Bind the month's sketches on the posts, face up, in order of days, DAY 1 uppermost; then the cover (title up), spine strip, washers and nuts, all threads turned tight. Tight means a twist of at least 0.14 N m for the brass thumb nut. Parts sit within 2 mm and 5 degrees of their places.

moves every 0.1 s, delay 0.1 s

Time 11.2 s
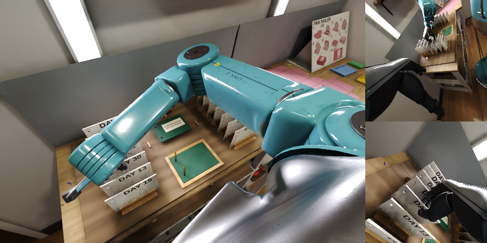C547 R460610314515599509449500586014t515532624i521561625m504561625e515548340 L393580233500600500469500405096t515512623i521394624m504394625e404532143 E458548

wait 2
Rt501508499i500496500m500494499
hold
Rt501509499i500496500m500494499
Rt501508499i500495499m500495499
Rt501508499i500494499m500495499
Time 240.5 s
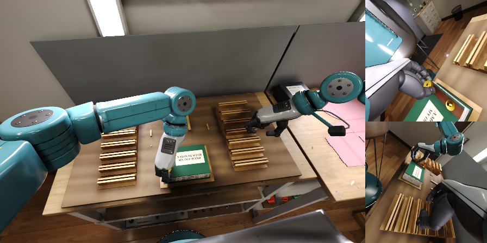C551 R566607326500600500402500522015t517526606i517568608m506544575e635536274 L493621304500600500527500596015t518468624i524437625m505437625e444560292 E488552

L500500499501525500500
L501499499500516500500
L501499499t493475490
hold
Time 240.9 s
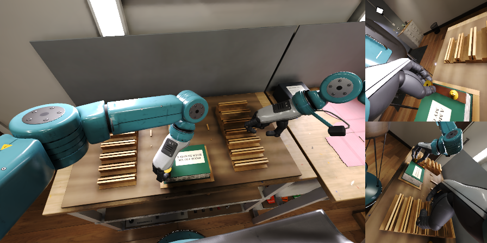C551 R566607326500600500402500522015t517526606i517568608m506544575e635536273 L493621304500600500554500584014t521467624i525439625m505437625e449559293 E488552

hold
hold
L500500499500504500500t491475490m501512495
L500500499500508500500
L501499499500510500500t490475490
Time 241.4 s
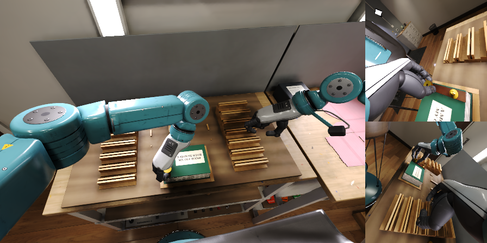C551 R566607326500600500402500522015t517526606i517568608m506544575e635536273 L493621304500600500557500582014t521467624i524439625m505437625e449559293 E488552

L501500499500509500500
L500500499500506500500t489475490
hold
Lt488475489
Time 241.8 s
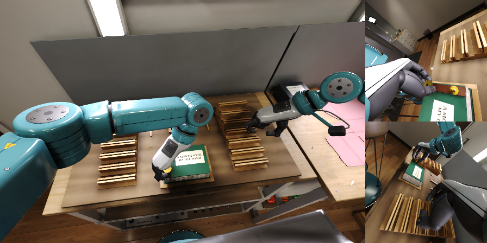C551 R566607326500600500402500522015t517526606i517568608m506544575e635536273 L493621304500600500565500576014t520467625i524439625m506437625e450558293 E488552

hold
hold
Rt500499502i499501502
Rt501494509i499509510m499501511
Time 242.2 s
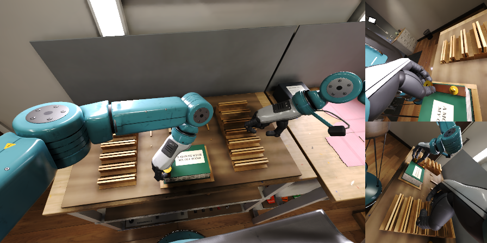C551 R566607326500600500402500522015t517526606i517568608m506544575e635536273 L493621304500600500565500576014t519467625i524439625m506436625e450558293 E488552

Rt501481517i501523517m498510532
Rt501472516i503531513m499539547
Rt501470508i505523506m501559538
Rt498481501i506511501m502545519
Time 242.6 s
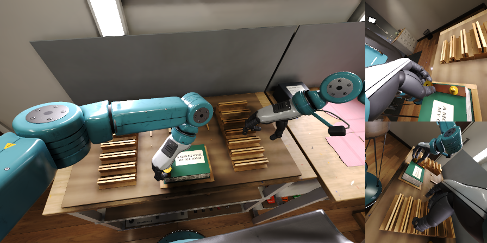C551 R566607326500600500402500522063t518503625i518597625m504564617e635536273 L493621304500600500565500576014t519467625i524440625m506436625e450558293 E488552

Rt497491498i505506499m502526501
Rt497496499m501512499 Lt489475489i498508497
Ri501503499
hold
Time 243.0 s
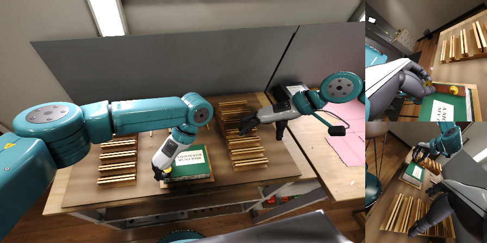C551 R566607326500600500402500522096t515489623i524605624m507604625e635536273 L493621304500600500565500576014t519467625i524440625m506436625e450558293 E488552

R501501502500502500500t500508501i500494501m500492500 Lt495486495i499504498m500507497
R503502507500507500500t500514501i500489501m500488500 Lt499499500i500501500m500501500
R506504513500514500500t500515501i500488501m500488500 Lt500501500i500499500m500499500
R510505520501522500500t500512500i500489500m500488500 Lt499501500i500499500m500498500
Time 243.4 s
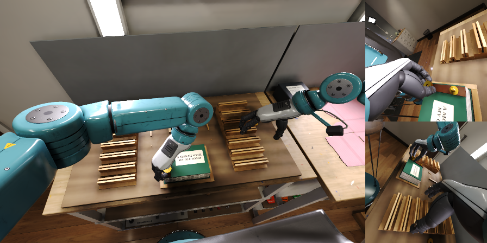C551 R567607329500600499404500529083t515498624i524597626m507597625e635536274 L493621304500600500565500576016t520468625i524438625m505436626e450558293 E488552

R512505525501527500500t500512500i500489500m500488500 Lt499501500i500498500m500498500
R512503527500528500500t500513500i500489500m500488500 Lt499502500i500497500m500497500
R512501527500529500500t500513500i500489500m500488500 L501499499t497508499i500492500m500493500
R512500527500529500500t500511500i500489500m500488500 L501498500t495509499i499492500m501495500
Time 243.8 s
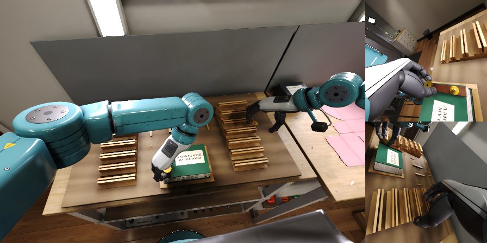C551 R572609339500600500422500563055t515513625i524583626m507583625e635537274 L493621304500600500565500576022t520471625i525436625m505433626e450558293 E488552

R512500527501529500500t500508500i500489500m500490500 L500496500t495507499i499495500m501498499
R512500528501529500500t500502499i500498499m500498499e495497513 L500494500t497502500m501501500
R512500527500529500500t500499500i500498500m500498500e493495516 L498492500500499500500t499499500
R512501527500529500500i500499500 L496492501500496500500
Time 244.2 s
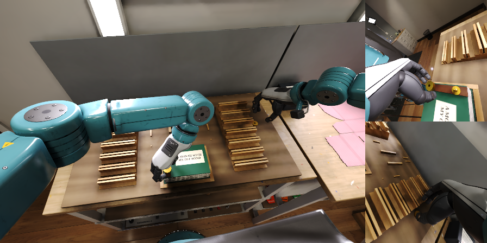C551 R577609351500600500456500590037t515522624i524574625m507573625e633536278 L493619303500600500565500576034t515478624i524429625m506430625e450557293 E488552

R509509522500524500500t500503500i500496500m500497500 L490492501500489500500
R506521515501516500500t500501500i500498500 L482492501500480500500e474496501
R504532508501509500500t500502500i500499500 L476492501500474500500e465487502
R501540503500504500500t500506499i500497499m500497499 L473492502500470500500e460480501
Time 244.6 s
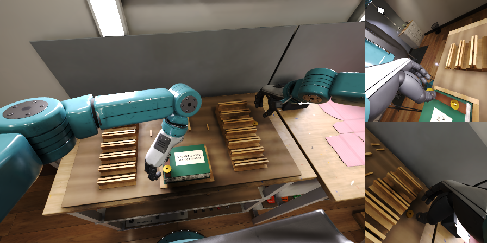C551 R581615359500600500485500599034t515522624i524571625m507571625e629536285 L488615304500600501547499588033t515477624i524429625m507430626e443556294 E488552

R500541500t500501500i500499500m499500500 L472491502499468500500e458484497
R500535499 L471491501499468500500e456492491
R500526499m500501501 L471492501500468500500e456497487
R500517500 L472493501500469500500e456498483
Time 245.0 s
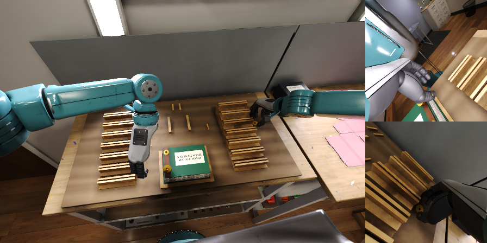C551 R581631360500600500487500599031t515524624i524570625m506570625e625541291 L475611304500600501502499600033t515477624i524429625m507430626e425550292 E488552

R500510500 L472493501500469499500e457498481
R500504500 L472494501500468500500e458501477
L471495502500468500500
L471496501499469500500
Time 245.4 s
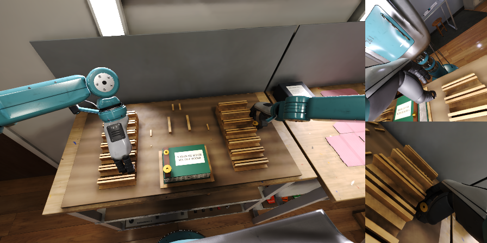C551 R581635360500600500487500599032t515523624i524570625m506570626e624544292 L463609305500600501455499589033t515477624i524429625m507430626e407549284 E488552

L472496501499469500500
L472496502500468500500
L472497502500468500500
L472498501500469500500
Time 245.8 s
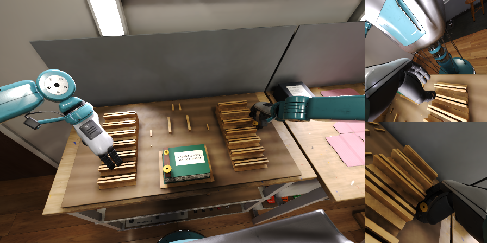C551 R581635360500600500487500599032t515523624i524570625m506570626e624544292 L451607306499600500419499559033t515477624i524429625m507430626e391549271 E488552

L472499501500469500500e475493465
L471500501500469500500e477492464
L471500502500469500500e480493464
L472501501500468500500e483494464
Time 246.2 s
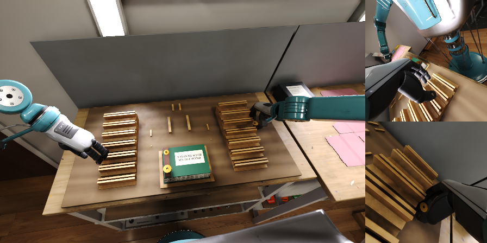C551 R581635360500600500487500599032t515523624i524570625m506570626e624544292 L438606306499600500401499515033t515477624i524429625m507430626e380546256 E488552

L472501502500468500500
L472501501500469500500
L476500501501473500500
L482500501501480500500
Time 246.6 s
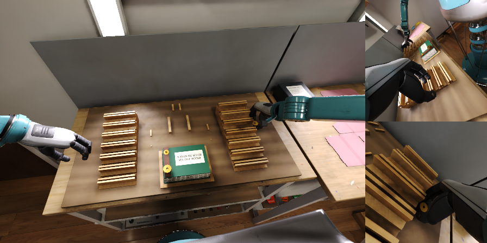C551 R581635360500600500487500599032t515523624i524570625m506570626e624544292 L426607307499600500405499469033t515477624i524429625m507430626e374544241 E488552

L489500501500487500500
L495500500
hold
hold
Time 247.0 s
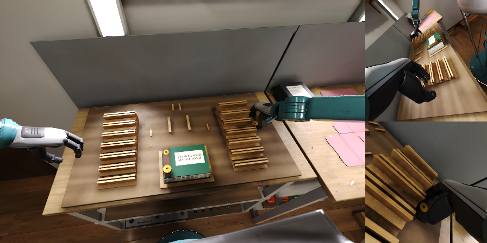C551 R581635360500600500487500599032t515523624i524570625m506570626e624544292 L422607307500600500411500454033t515477624i524429625m507430626e373543235 E488552

hold
Re502506496
Re503510494
Re503511493
Re503512492
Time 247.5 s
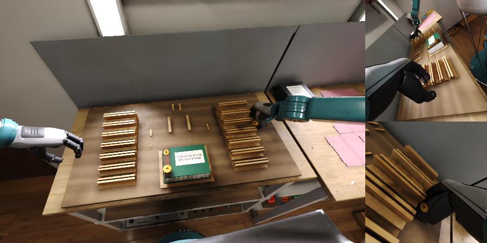C551 R581635360500600500487500599032t515523624i524570625m506570626e624546291 L422607307500600500411500454033t515477624i524429625m507430626e373543235 E488552

R500500500e503512492
Re502512493
Re501511494
Re501511493
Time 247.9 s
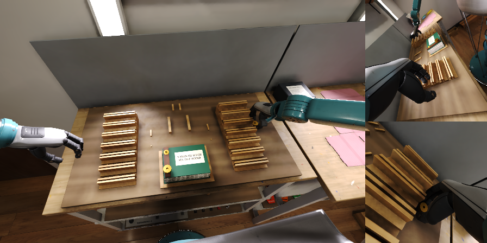C551 R581635360500600500487500599032t515523624i524570625m506570626e626551288 L422607307500600500411500454033t515477624i524429625m507430626e373543235 E488552

Re501512492
Re501513492
Re500513493
Re500513492
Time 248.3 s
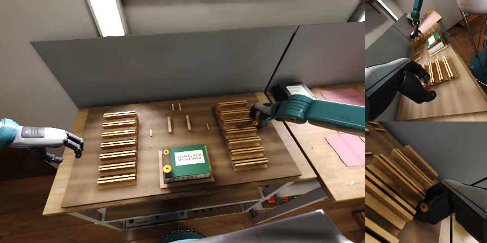C551 R581635360500600500487500599032t515523624i524570625m506570626e626556284 L422607307500600500411500454033t515477624i524429625m507430626e373543235 E488552

hold
hold
hold
hold
R500501500t500503500i500497500m500496500
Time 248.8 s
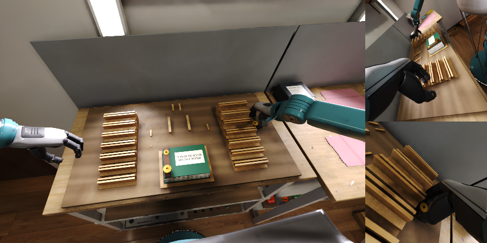C551 R581635360500600500487500599032t515523624i524570625m506570626e626559282 L422607307500600500411500454033t515477624i524429625m507430626e373543235 E488552

R500502500t500505500i500495500m500494500
Ri500495500
Rt500504500i500495500m500494500
Rt500504500i500495500m500494500
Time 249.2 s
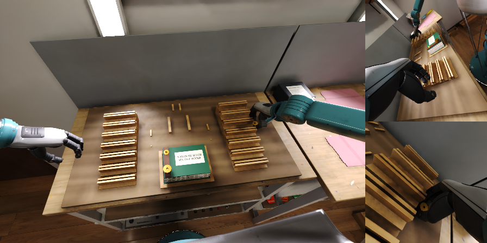C551 R581635360500600500487500599023t515527624i524565625m506565626e626559283 L422607307500600500411500454033t515477624i524429625m507430626e373543235 E488552

Rt500499500i500495500m500499500
Ri500494500
Rt500504499i500499500m500497499
R501498499t501510498i499498499m500495498
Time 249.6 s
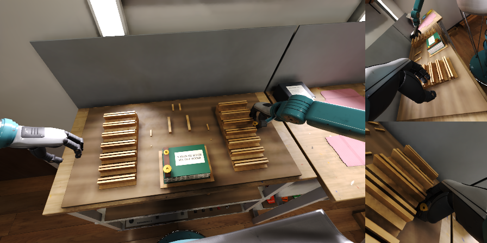C551 R581635360500600500487500599021t515526625i524561626m507563626e626559283 L422607307500600500411500454033t515477624i524429625m507430626e373543235 E488552

R501493499t501515497i499497498m500493498
R500480501t501512497i499496498
R500468501i499495498
R498455500m499493497
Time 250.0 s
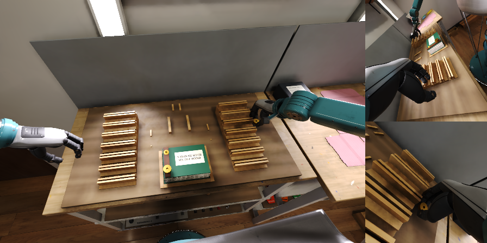C551 R581630360500600500487500599018t516529624i524561625m507563626e627557282 L422607307500600500411500454033t515477624i524429625m507430626e373543235 E488552

R495448498500498500500t500511497
R482457493500491500500
R468472487500483500500t500513497m500492497
R454487481499477500500i499494498
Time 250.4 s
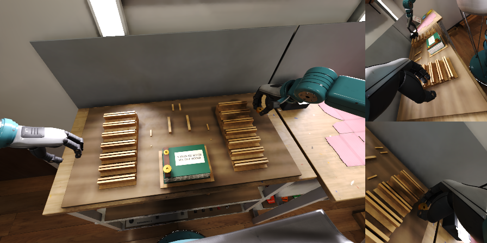C551 R575611358500600500478500597018t516529624i524561625m506562626e630550281 L422607307500600500411500454033t515477624i524429625m507430626e373543235 E488552

R445496478499473500500
R441500477500471500500
R441501477500470500500
R442501476500470501500
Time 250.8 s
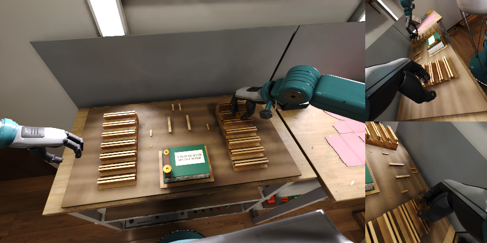C551 R552609348501600500441500581018t515529625i524561625m506562626e626554285 L422607307500600500411500454033t515477624i524429625m507430626e373543235 E488552

R442500477500471501500
R441499477500471500500
R441500477500471500500
R443501477499471500500
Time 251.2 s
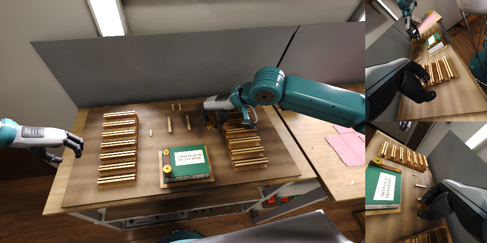C551 R527609338500600501412500548018t515529625i524561625m506562626e615561295 L422607307500600500411499454033t515477624i524429625m507430626e373543235 E488552

R445502477499472500500
R448504479500473501500
R451508481500476501500e458508519
R459511483500479500500
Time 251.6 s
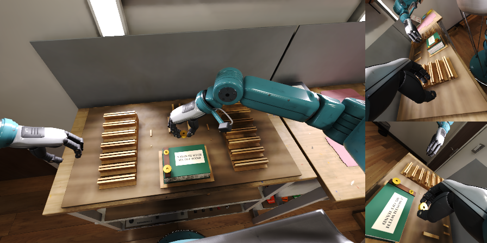C551 R503611328500600500400500508018t515529625i524561625m506562626e598567306 L422607307500600500411499454033t515477624i524429625m507430626e373543235 E488552

R467512486500483500500
R480511491500490501500
R491509497500496501500
R498506499
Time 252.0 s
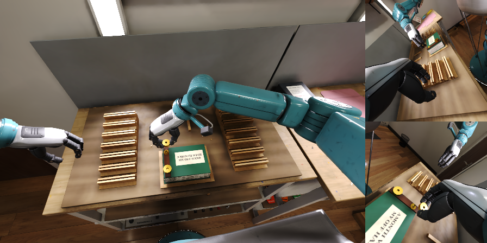C551 R491615323500600500401500487018t515529625i524561625m506562626e584570311 L422607307500600500411500454033t515477624i524429625m507430626e373543235 E488552

hold
hold
hold
hold
R500500497501500500500
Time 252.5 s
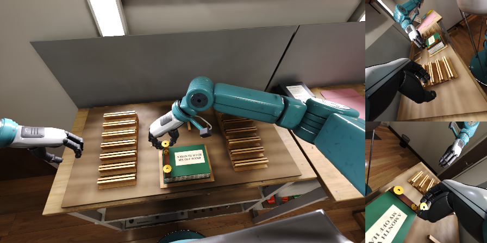C551 R491616323500600500401500487018t515529625i524561625m506562626e583571310 L422607307500600500411500454033t515477624i524429625m507430626e373543235 E488552

R500500494
R501501492502500499500
R501502491
R500503493
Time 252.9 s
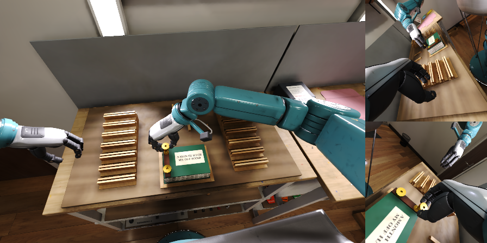C551 R491617320501600502401501487018t515529625i524561625m506562626e584571310 L422607307500600500411500454033t515477624i524429625m507430626e373543235 E488552

R500504496
R500505499
R500505500t500513496i499495499
R500504500
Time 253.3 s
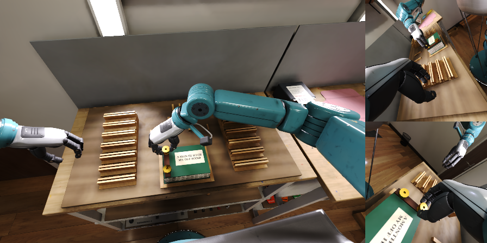C551 R491619319501600502401501487018t515529625i524561625m506562626e584572309 L422607307500600500411500454033t515477624i524429625m507430626e373543235 E488552

R500503500501501500500
R500501500501506500500
R500501500500515500500
R500501500500531499500
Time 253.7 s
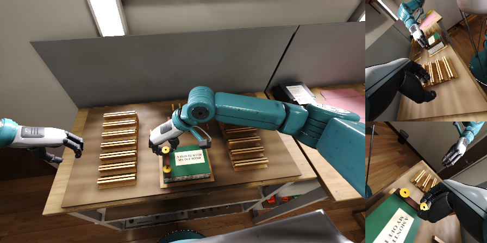C551 R491619319501600503400501493017t515529624i524561625m506562626e584573309 L422607307500600500411500454033t515477624i524429625m507430626e373543235 E488552

R500501500500545499500
R500501501500551500500
R500501501500553500500
R500501501500554500500
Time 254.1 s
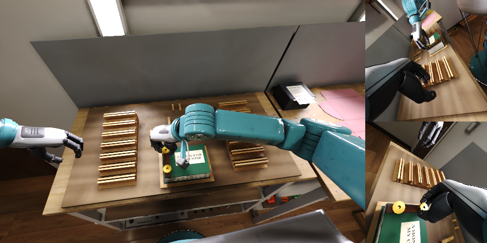C551 R491619319503600501416502555017t514529624i524561625m506562626e584580304 L422607307500600500411500454033t515477624i524429625m507430626e373543235 E488552

R500501501500553500500
R500501500501547500500
R500501500501538499500
R500501500500523499500
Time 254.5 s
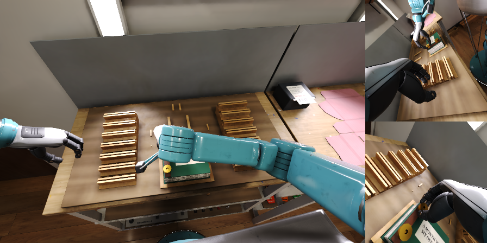C551 R491619319502600500474501596017t514529624i524561625m506562626e569591297 L422607307500600500411500454033t515477624i524429625m507430626e373543235 E488552

hold
hold
Rt503513496
hold
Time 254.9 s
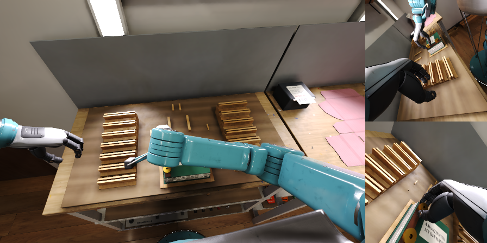C551 R491619319502600499487501599017t514529624i524561625m506562626e563592295 L422607307500600500411500454033t515477624i524429625m507430626e372543235 E488552

hold
R501501499500498501500t501507498i499498499m500496498e505498502
R501500498501496503500t499500500i500499500m500499500
R501500498500493502500t499499500i500501500m500501500
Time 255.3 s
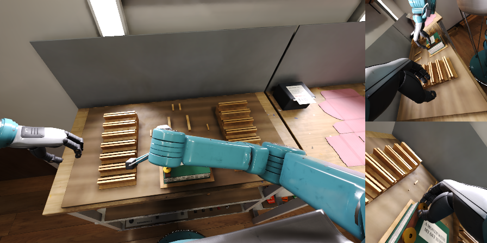C551 R491620319502600500485500599018t515529624i524562625m506563626e564592295 L422607307500600500411500454033t515477624i524429625m507430626e373543235 E488552

R500501499500487501500t499498500i500501500m500501500
R500501499500471500500t499497500i500501500m500502500 L500500500
R500500499500457500500t500497500i500502500m500502500
R501500500499450500500t500498500i500503499m500502499e540474516
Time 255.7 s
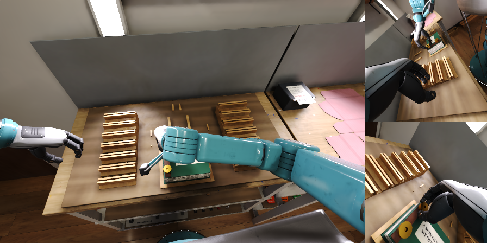C551 R491620319501600500455500589023t514527624i524564626m506566626e571590297 L422607307500600500411500454033t515477624i524429625m507430626e373543235 E488552

R501500501499449500500
R501499501500449501500i500501500m500501500
R500499501500449501500
R500499501499449501500i500501500m500501500
